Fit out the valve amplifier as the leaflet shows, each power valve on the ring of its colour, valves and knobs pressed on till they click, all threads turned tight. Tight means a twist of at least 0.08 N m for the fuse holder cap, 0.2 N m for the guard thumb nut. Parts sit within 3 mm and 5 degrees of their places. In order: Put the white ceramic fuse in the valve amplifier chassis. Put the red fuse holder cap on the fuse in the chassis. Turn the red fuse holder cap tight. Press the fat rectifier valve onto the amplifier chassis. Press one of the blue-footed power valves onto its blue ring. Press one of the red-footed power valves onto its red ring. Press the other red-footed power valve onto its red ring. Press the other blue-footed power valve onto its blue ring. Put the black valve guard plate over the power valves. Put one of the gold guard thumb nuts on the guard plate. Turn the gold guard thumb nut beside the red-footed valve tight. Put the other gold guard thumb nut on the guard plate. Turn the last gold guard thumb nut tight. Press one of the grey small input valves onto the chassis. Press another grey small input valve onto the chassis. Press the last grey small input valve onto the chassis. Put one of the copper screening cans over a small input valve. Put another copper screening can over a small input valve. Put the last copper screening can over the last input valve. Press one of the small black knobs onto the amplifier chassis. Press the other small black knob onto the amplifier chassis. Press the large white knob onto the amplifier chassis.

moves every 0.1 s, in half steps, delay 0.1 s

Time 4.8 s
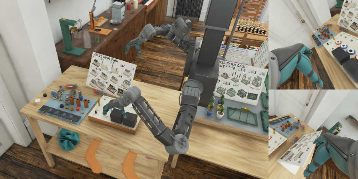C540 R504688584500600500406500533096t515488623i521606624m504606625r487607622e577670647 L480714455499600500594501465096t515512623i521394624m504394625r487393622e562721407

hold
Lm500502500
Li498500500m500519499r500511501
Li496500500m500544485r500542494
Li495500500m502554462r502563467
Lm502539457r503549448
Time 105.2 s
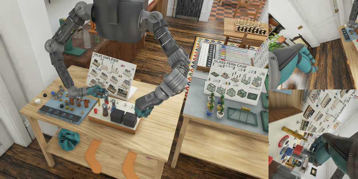C540 R457736519593518467533501594022t514526624i526562625m508564626r490543555e365671570 L514660402494600499598506518004t515467624i516439625m507457574r490460566e565640485

hold
R500500500i497480492m504482491
Rm505484493
hold
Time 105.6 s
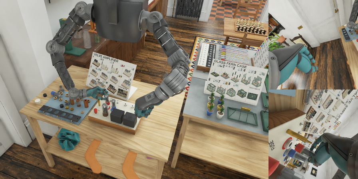C540 R457739519593518467533501594022t516526624i524564626m501562625r490543555e366672570 L514660402494600499598506518004t515467624i516439625m507457574r490460566e565640485

R499502498498500501500t503539482m501481490
R496506498498500504500
R495508496497500506500
R495508496495502508500
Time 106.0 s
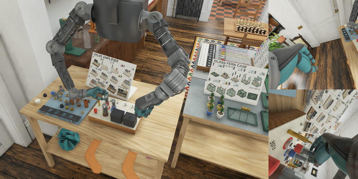C540 R456740519592519467533502594022t516526624i525563626m505563626r490543555e366672569 L514660402494600499598506518004t515467624i516439625m507457574r490460566e565640485

R496508498
R498508501499500503500
R500510500
R502510499
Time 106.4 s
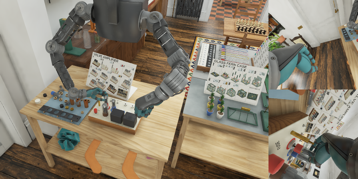C540 R456742519591522466534505594022t516526624i525563626m505563625r490543555e366672570 L514660402494600499598506518004t515467624i516439625m507457574r490460566e565640485

R502510499
R500500500
hold
hold
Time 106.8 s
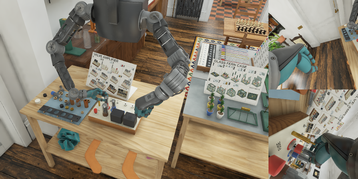C540 R456742519592522466533505594022t515526624i525563625m505564626r490543555e366672569 L514660402494600499598506518004t515467624i516439625m507457574r490460566e565640485

hold
hold
hold
R500498500
R500496500
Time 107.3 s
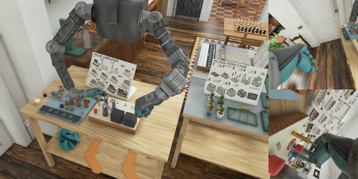C540 R456742519591522466534505594022t515526624i525563625m505564626r490543555e366672569 L514660402494600499598506518004t515467624i516439625m507457574r490460566e565640485

R500494500
R497494499505500501500
R497498499508500502500
R497504499
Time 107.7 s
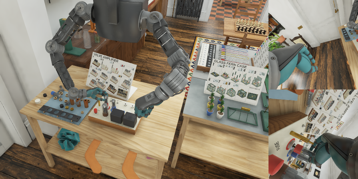C540 R455741519591523466534504594022t515526624i525563625m506564626r490543555e365671569 L514660402494600499598506518004t515467624i516439625m507457574r490460566e565640485

R500508500503500501500
R501506502502500499500
R500504500
R500500500
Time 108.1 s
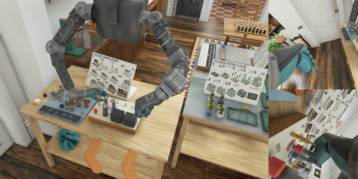C540 R455742519591524467534502594022t515526624i525563625m506564626r490543555e366672569 L514660402494600499598506518004t515467624i516439625m507457574r490460566e565640485

hold
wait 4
R500498500
R500494500
R502494499t506539483i495479492m500479489
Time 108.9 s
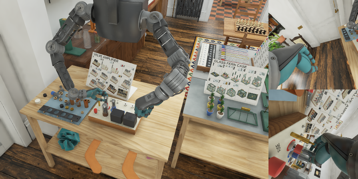C540 R455742519591524467534502594022t515526624i525563625m506564626r490543555e366672569 L514660402494600499598506518004t515467624i516439625m507457574r490460566e565640485

R505496501
R506500503
R504506502
R500508500
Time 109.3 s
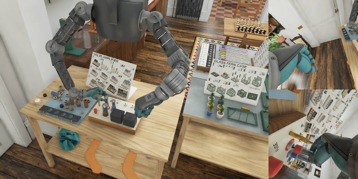C540 R456741519591524467534502594022t517525624i524562625m511563625r490543555e366672569 L514660402494600499598506518004t515467624i516439625m507457574r490460566e565640485

R500500500
hold
hold
hold
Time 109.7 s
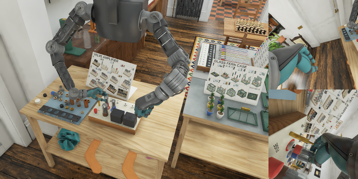C540 R456742519591524467534502594022t516525624i524562625m511563625r490543555e366672569 L514660402494600499598506518004t515467624i516439625m507457574r490460566e565640485

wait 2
Ri497481493m494479489
R500498500
R500496500
R497496499499500503500i498479492m502482491
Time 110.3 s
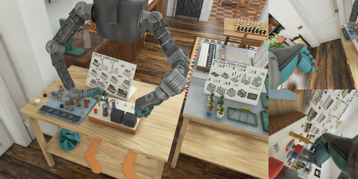C540 R456742519591524467534502594022t517526624i523563626m503562625r490543555e366672569 L514660402494600499598506518004t515467624i516439625m507457574r490460566e565640485

R492498498
R489502497
R492506498
R499508498t501540482i495480492
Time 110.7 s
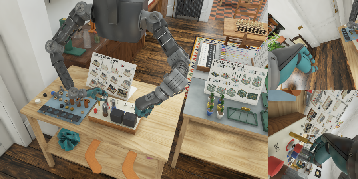C540 R455741519591525467534502594022t518525624i525563626m504562625r490543555e365671569 L514660402494600499598506518004t515467624i516439625m507457574r490460566e565640485

R500500500
hold
hold
hold
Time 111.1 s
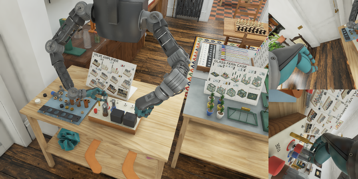C540 R455742518591525467534502594022t517526624i523563626m504563625r490543555e365671569 L514660402494600499598506518004t515467624i516439625m507457574r490460566e565640485

Rt501539483
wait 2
R502498499
Rt500539483
R503498501
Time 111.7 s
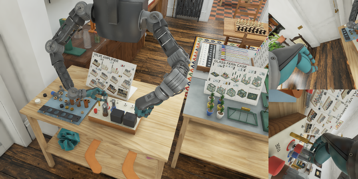C540 R455741518591525467534502594022t517526624i523563626m504563625r490543555e365671569 L514660402494600499598506518004t515467624i516439625m507457574r490460566e565640485

R506498503501500497500
R506502503
R504508502m501480490
R500508500
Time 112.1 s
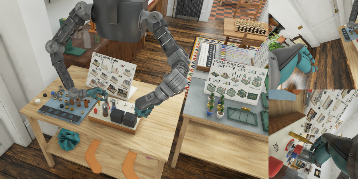C540 R456741519591524467534502594022t515526624i523563626m504563625r490543555e366672569 L514660402494600499598506518004t515467624i516439625m507457574r490460566e565640485

hold
R500500500
hold
hold
hold
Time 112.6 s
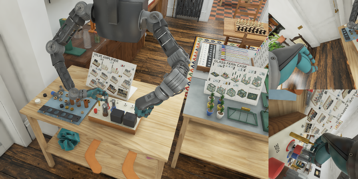C540 R456742519591524467534501594022t515526624i523563626m506564625r490543555e366672569 L514660402494600499598506518004t515467624i516439625m507457574r490460566e565640485

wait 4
R500502500
hold
hold
hold
R500500500
R500498500
R501498497
R501498497
R498496501
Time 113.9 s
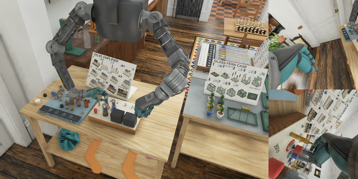C540 R456742519591524467534501594022t514526624i523563626m506564625r490543555e366672569 L514660402494600499598506518004t515467624i516439625m507457574r490460566e565640485

hold
R498500501
R500502500
R500504500
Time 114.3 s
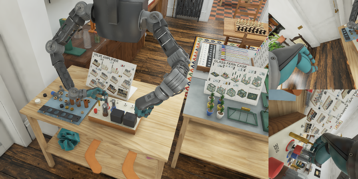C540 R456742519591524467534502594022t514526624i523563626m506564625r490543555e366672569 L514660402494600499598506518004t515467624i516439625m507457574r490460566e565640485

hold
R500502500
R500502500
R500504500
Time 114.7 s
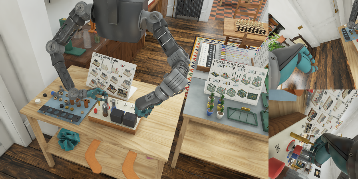C540 R456742519591524467534502594022t514526624i523563626m506564625r490543555e366672569 L514660402494600499598506518004t515467624i516439625m507457574r490460566e565640485

R500504500
R500504500
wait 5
R500502500
hold
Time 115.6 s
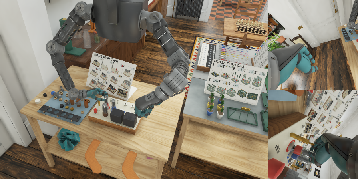C540 R456742519591524467533501594022t513526624i523562626m506564626r490543555e366672569 L514660402494600499598506518004t515467624i516439625m507457574r490460566e565640485

hold
R499502498
R501502497
R502500499
R502498499
R500498500
R503496501t505539483m499478489
